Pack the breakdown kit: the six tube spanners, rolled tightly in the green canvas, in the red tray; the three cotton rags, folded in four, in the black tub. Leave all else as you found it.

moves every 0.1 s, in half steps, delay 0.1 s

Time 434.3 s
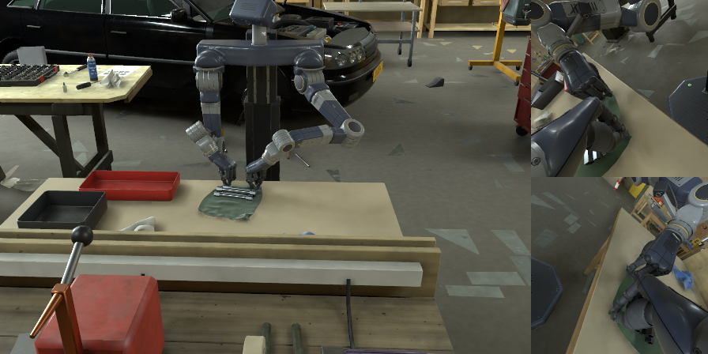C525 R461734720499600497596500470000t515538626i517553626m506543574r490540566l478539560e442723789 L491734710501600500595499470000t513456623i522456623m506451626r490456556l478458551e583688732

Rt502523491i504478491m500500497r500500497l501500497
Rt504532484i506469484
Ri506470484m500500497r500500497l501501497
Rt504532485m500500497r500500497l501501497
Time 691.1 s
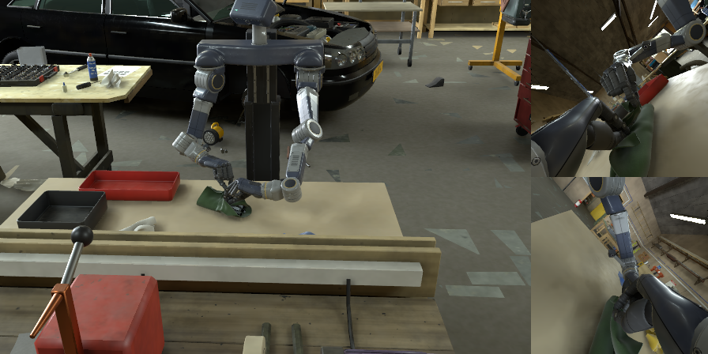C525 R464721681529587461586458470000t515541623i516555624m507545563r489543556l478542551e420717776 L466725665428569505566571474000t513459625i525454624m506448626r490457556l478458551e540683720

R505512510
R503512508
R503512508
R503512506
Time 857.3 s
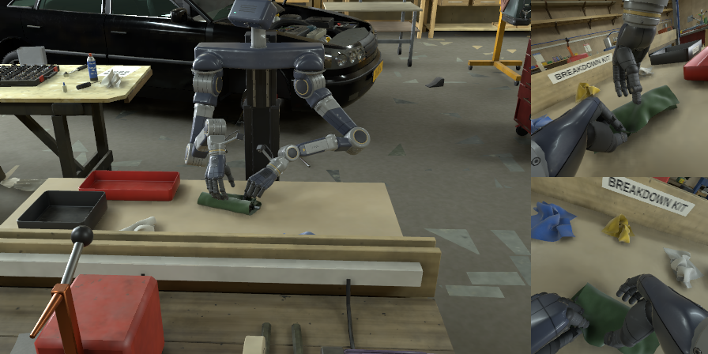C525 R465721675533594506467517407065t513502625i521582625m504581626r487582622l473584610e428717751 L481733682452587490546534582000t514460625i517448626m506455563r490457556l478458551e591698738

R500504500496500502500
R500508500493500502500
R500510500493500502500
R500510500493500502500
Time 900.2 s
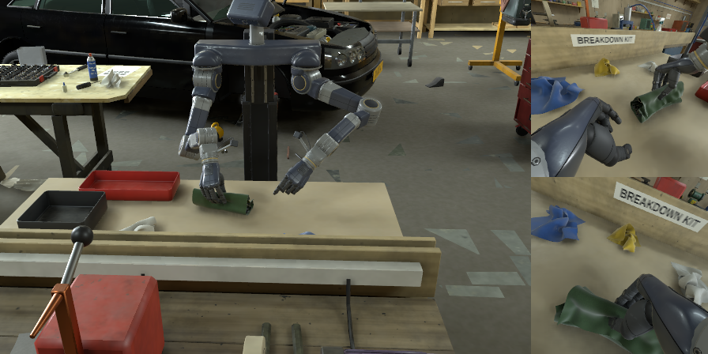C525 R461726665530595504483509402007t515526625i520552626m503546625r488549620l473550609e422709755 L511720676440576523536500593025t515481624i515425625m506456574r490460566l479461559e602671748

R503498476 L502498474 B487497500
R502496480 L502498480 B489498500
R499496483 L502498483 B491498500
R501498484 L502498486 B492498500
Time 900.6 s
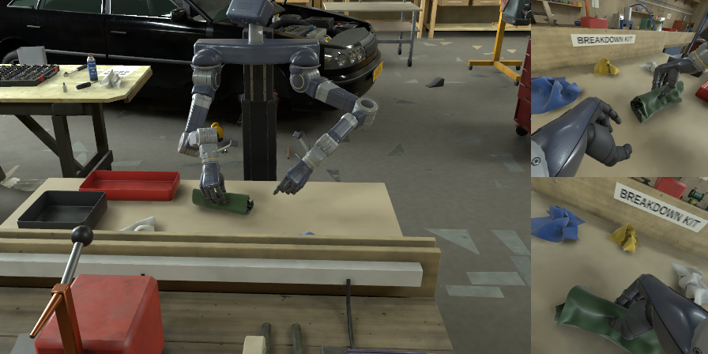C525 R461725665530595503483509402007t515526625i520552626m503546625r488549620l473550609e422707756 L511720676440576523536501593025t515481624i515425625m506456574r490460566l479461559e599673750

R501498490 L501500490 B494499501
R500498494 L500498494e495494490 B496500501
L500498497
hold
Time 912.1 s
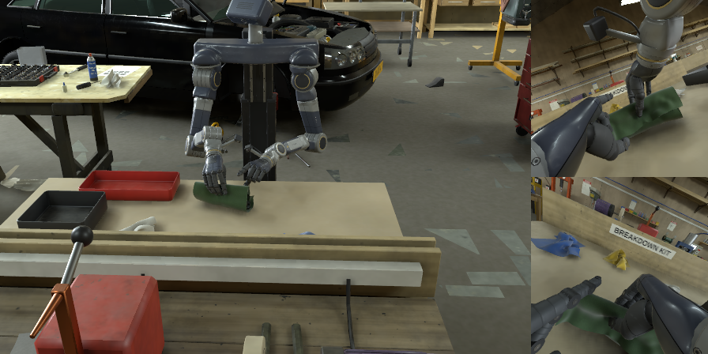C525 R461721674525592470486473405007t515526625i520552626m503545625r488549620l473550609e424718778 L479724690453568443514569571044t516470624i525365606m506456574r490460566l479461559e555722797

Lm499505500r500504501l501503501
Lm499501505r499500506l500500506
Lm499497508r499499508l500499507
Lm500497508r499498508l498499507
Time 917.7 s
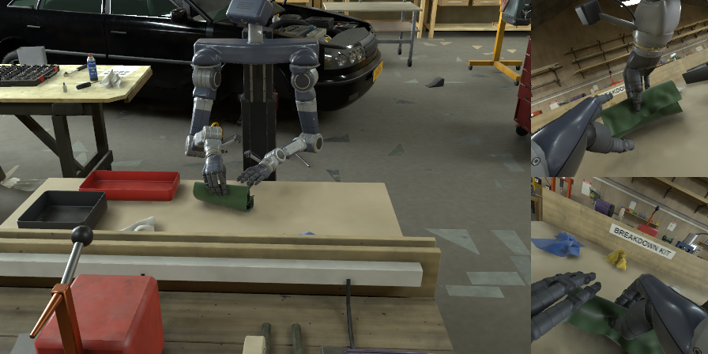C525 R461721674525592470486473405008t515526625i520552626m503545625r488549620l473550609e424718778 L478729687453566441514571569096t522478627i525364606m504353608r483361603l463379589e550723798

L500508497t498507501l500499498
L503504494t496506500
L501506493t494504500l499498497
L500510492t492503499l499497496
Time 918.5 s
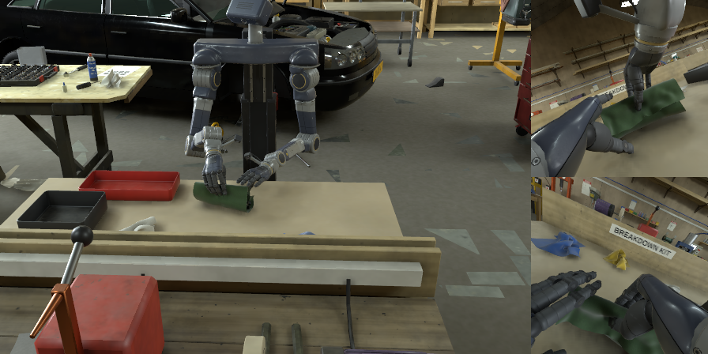C525 R461721674525592470486473405008t515526625i520552626m503545625r488549620l473550609e424718778 L478729685453566441514571569096t517481627i525364606m504353608r483361603l464380589e548723798

Lt500504500
Lt501504500
hold
hold
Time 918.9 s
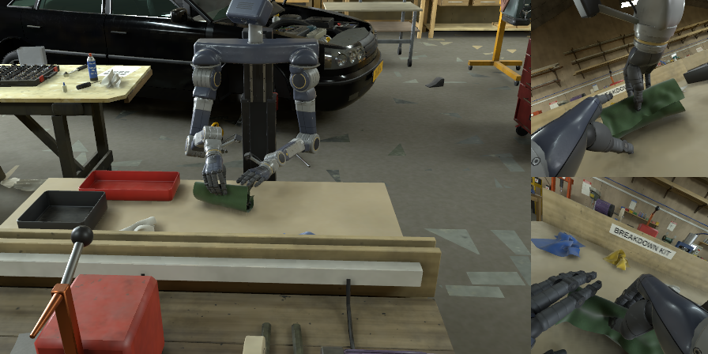C525 R461721674525592470486473405008t515526625i520552626m503545625r488549620l473550609e424718778 L478729685453566441514571569096t518481627i525364606m504353608r483361603l464379589e548723798

hold
hold
hold
hold
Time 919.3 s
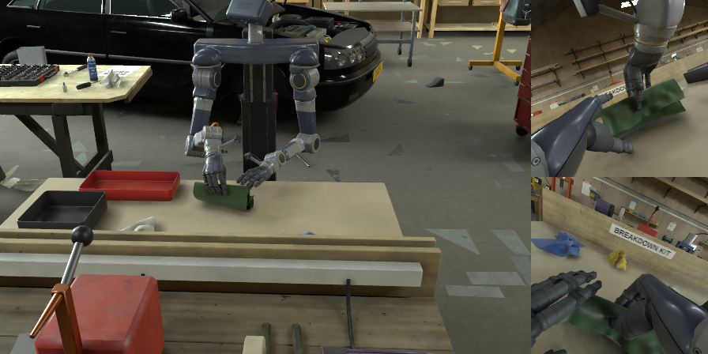C525 R461721674525592470486473405008t515526625i520552626m503545625r488549620l473550609e424718778 L478729685453566441514571569096t518481627i525364606m504353608r483361603l464379589e548723798

hold
hold
hold
hold
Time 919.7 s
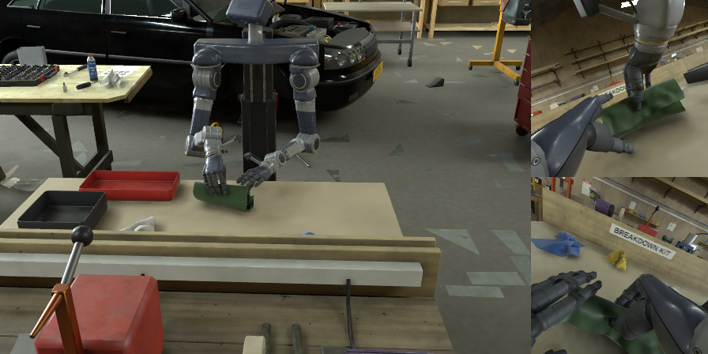C525 R461721674525592470486473405008t515526625i520552626m503545625r488549620l473550609e424718778 L478729685453566441514571569096t518481627i525364606m504353608r483361603l464379589e548723798

hold
hold
hold
hold
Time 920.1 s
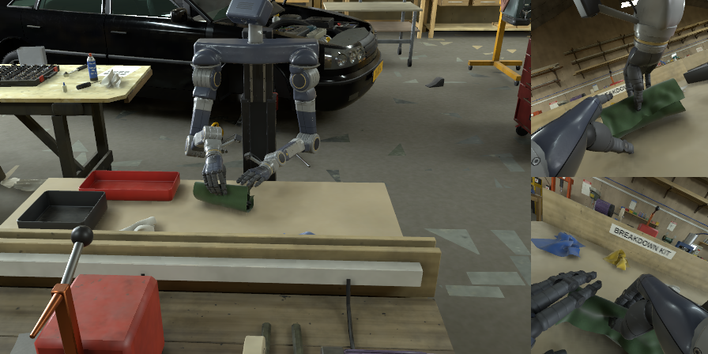C525 R461721674525592470486473405008t515526625i520552626m503545625r488549620l473550609e424718778 L478729685453566441514571569096t518481627i525364606m504353608r483361603l464379588e548723798

hold
hold
hold
hold
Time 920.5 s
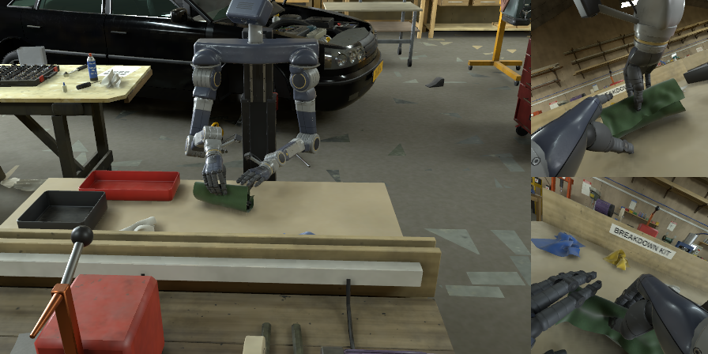C525 R461721674525592470486473405008t515526625i520552626m503545625r488549620l473550609e424718778 L478729685453566441514571569096t518481627i525364606m504353608r483361603l464379588e548723798

hold
hold
hold
hold
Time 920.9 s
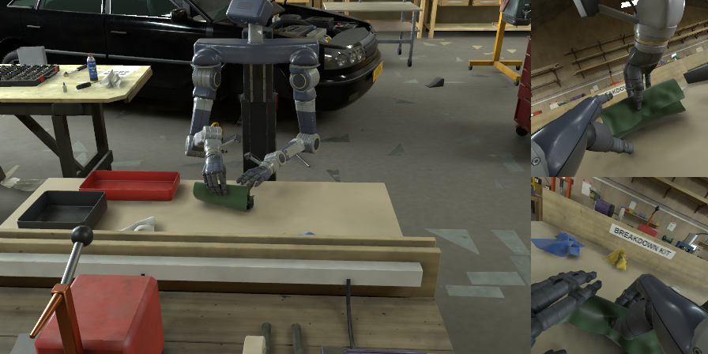C525 R461721674525592470486473405008t515526625i520552626m503545625r488549620l473550609e424718778 L478729685453566441514571569096t518481627i525364606m504353608r483361603l463379588e548723798

hold
hold
hold
hold
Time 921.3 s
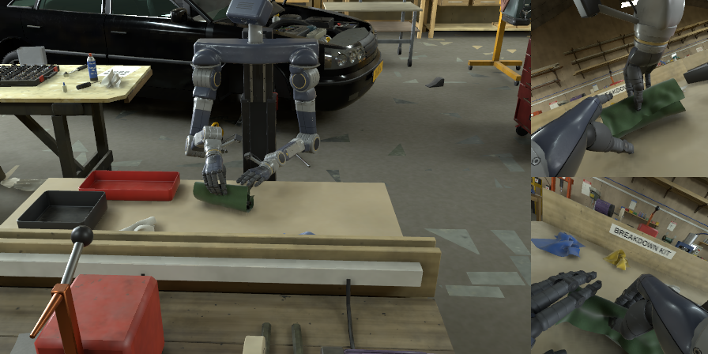C525 R461721674525592470486473405008t515526625i520552626m503545625r488549620l473550609e424718778 L478729685453566441514571569096t518481627i525364606m504353608r483361603l463379588e548723798

hold
hold
hold
hold
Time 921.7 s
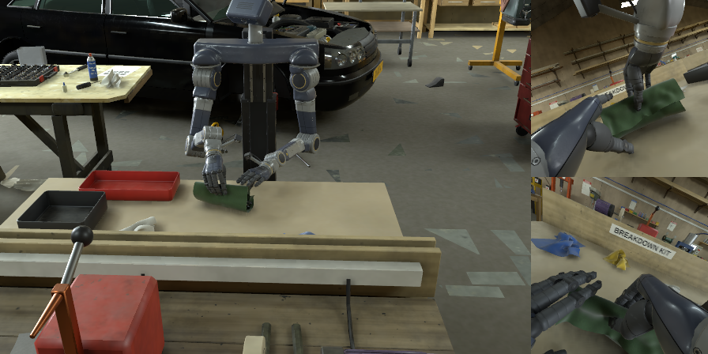C525 R461721674525592470486473405008t515526625i520552626m503545625r488549620l473550609e424718778 L478729685453566441514571569096t518481627i525364606m504353608r483361603l463379588e548723798

hold
hold
hold
hold
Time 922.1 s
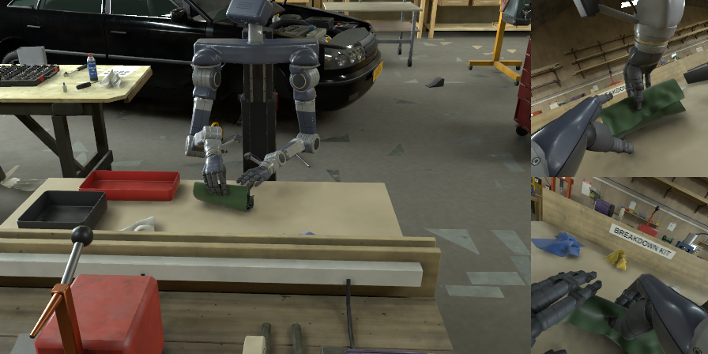C525 R461721674525592470486473405008t515526625i520552626m503545625r488549620l473550609e424718778 L478729685453566441514571569096t518481627i525364606m504353608r483361603l463379588e548723798

hold
hold
hold
hold
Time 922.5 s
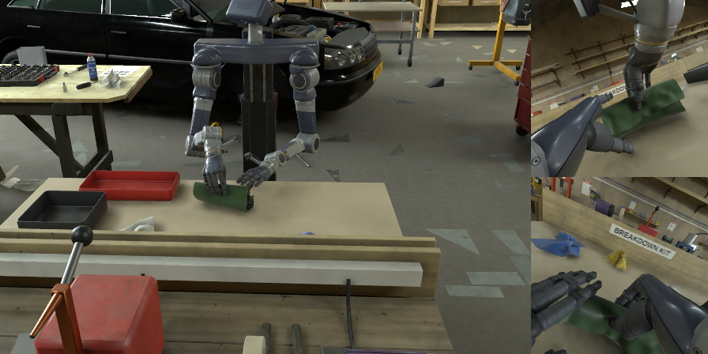C525 R461721674525592470486473405008t515526625i520552626m503545625r488549620l473550609e424718778 L478729685453566441514571569096t518481627i525364606m504353608r483361603l463378588e548723798

Lt500504500
hold
hold
Ll500499499
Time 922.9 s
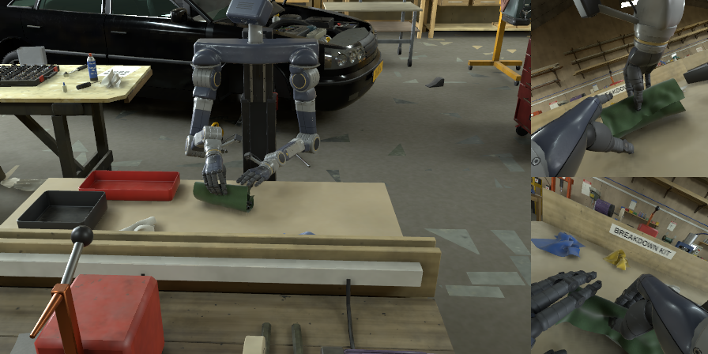C525 R461721674525592470486473405008t515526625i520552626m503545625r488549620l473550609e424718778 L478729685453566441514571569096t518481627i525364606m504353608r483361603l463378587e548723798

hold
Lt499504500
Ll500501500
Ll500501501
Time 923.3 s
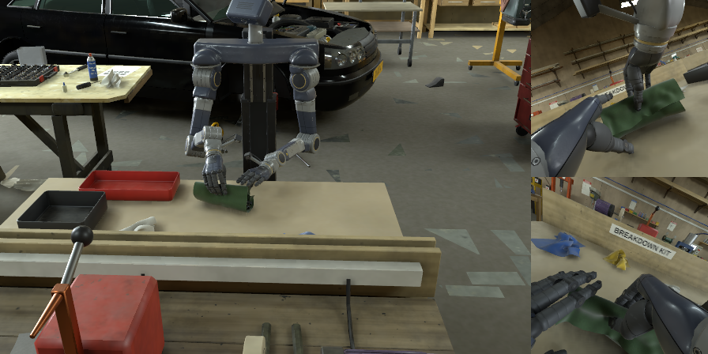C525 R461721674525592470486473405008t515526625i520552626m503545625r488549620l473550609e424718778 L478729685453566441514571569096t518481628i525364606m504353608r483361603l463378587e548723798

Lt498504500l500501501
hold
hold
hold
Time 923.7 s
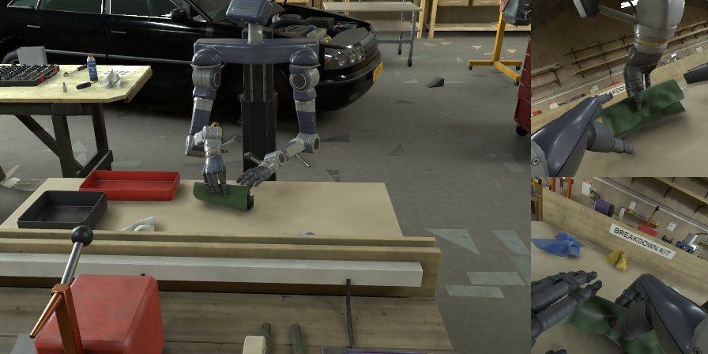C525 R461721674525592470486473405008t515526625i520552626m503545625r488549620l473550609e424718778 L478729685453566441514571569096t517481628i525364606m504353608r483361603l463379588e548723798

hold
hold
hold
hold
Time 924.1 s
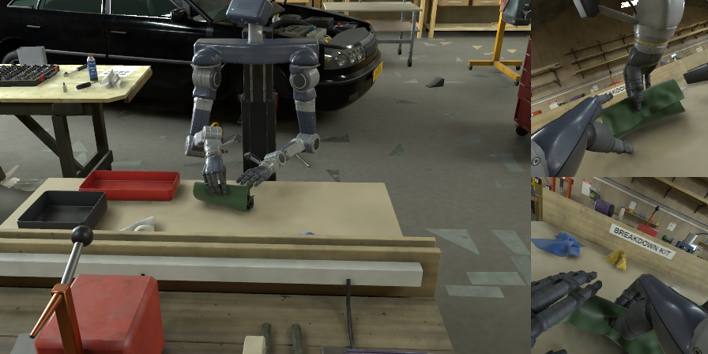C525 R461721674525592470486473405008t515526625i520552626m503545625r488549620l473550609e424718778 L478729685453566441514571569096t517481628i525364606m504353608r483361603l463379588e548723798

hold
hold
hold
hold
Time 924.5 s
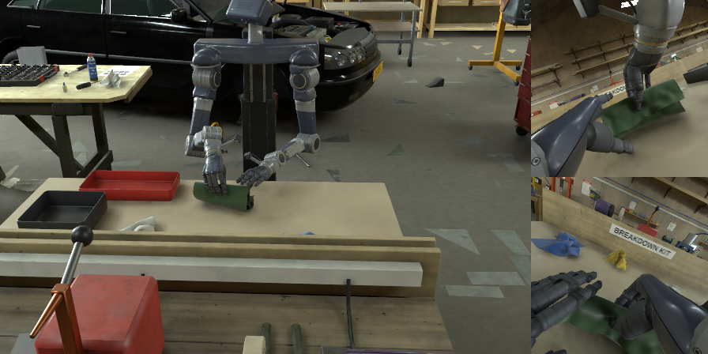C525 R461721674525592470486473405008t515526625i520552626m503545625r488549620l473550609e424718778 L478729685453566442514571569096t517481628i525364606m504353608r483361603l463379588e548723798

hold
hold
hold
hold
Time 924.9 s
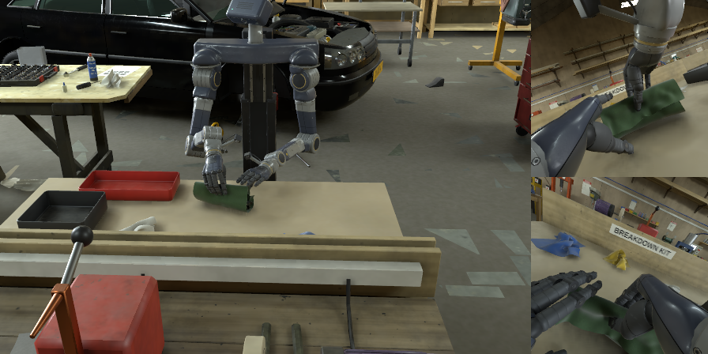C525 R461721674525592470486473405008t515526625i520552626m503545625r488549620l473550609e424718778 L478729685453566442514571569096t517481628i525364606m504353608r483361603l463379588e548723798

hold
hold
hold
hold
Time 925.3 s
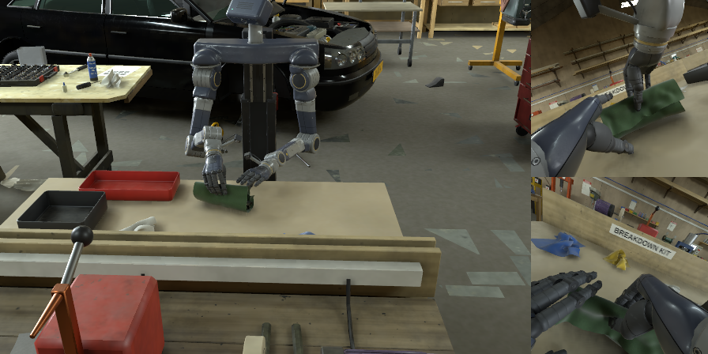C525 R461721674525592470486473405008t515526625i520552626m503545625r488549620l473550609e424718778 L478729685453566442514571569096t517481628i525364606m504353608r483361603l463379588e548723798

hold
hold
hold
hold
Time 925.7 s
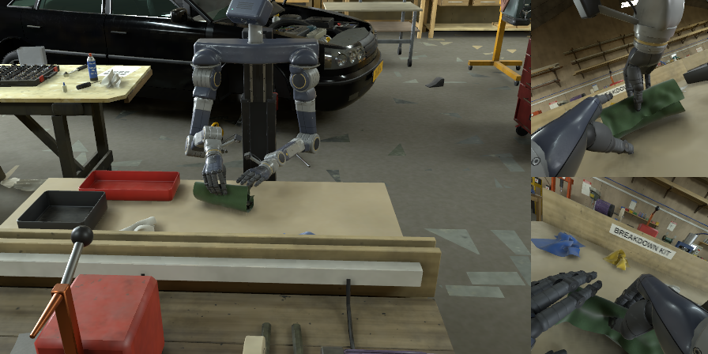C525 R461721674525592470486473405008t515526625i520552626m503545625r488549620l473550609e424718778 L478729685453566442514571569096t517481628i525364606m504353608r483361603l463379588e548723798

hold
hold
hold
hold
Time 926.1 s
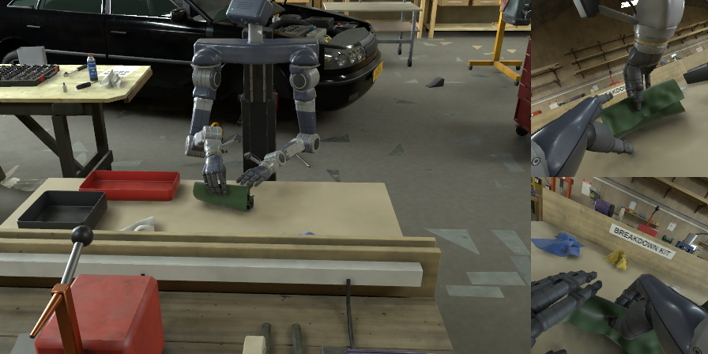C525 R461721674525592470486473405008t515526625i520552626m503545625r488549620l473550609e424718778 L478729685453566441514571569096t517481628i525364606m504353608r483361603l463379588e548723798

hold
hold
hold
hold
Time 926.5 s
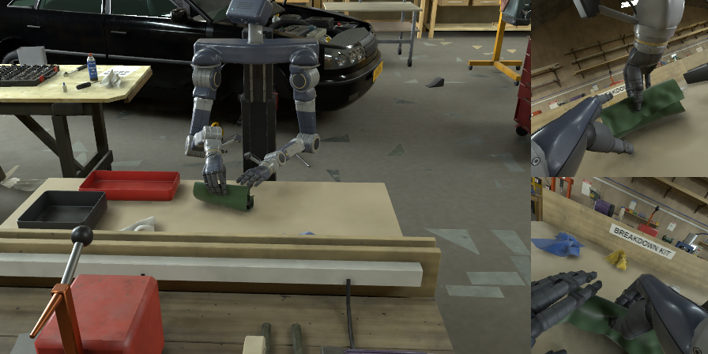C525 R461721674525592470486473405008t515526625i520552626m503545625r488549620l473550609e424718778 L478729685453566441514571569096t517481628i525364606m504353608r483361603l463379588e548723798

hold
hold
hold
hold
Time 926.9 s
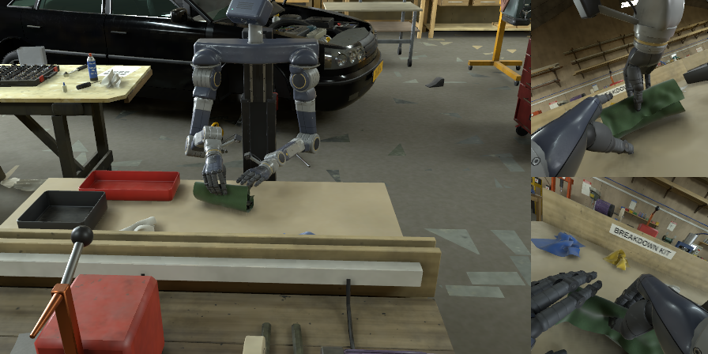C525 R461721674525592470486473405008t515526625i520552626m503545625r488549620l473550609e424718778 L478729685453566441514571569096t517481628i525364606m504353608r483361603l463379588e548723798

hold
hold
hold
hold
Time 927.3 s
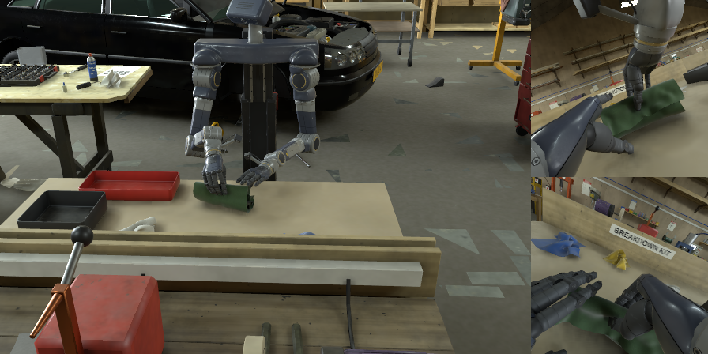C525 R461721674525592470486473405008t515526625i520552626m503545625r488549620l473550609e424718778 L478729685453566441514571569096t517481628i525364606m504353608r483361603l463379588e548723798

hold
hold
hold
hold
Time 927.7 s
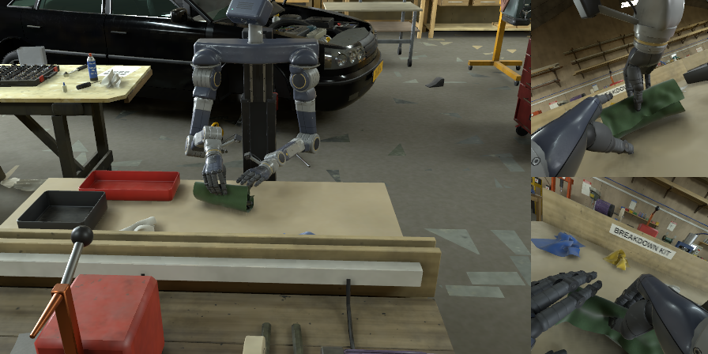C525 R461721674525592470486473405008t515526625i520552626m503545625r488549620l473550609e424718778 L478729685453566441514571569096t517481628i525364606m504353608r483361603l463379588e548723798

hold
hold
hold
hold
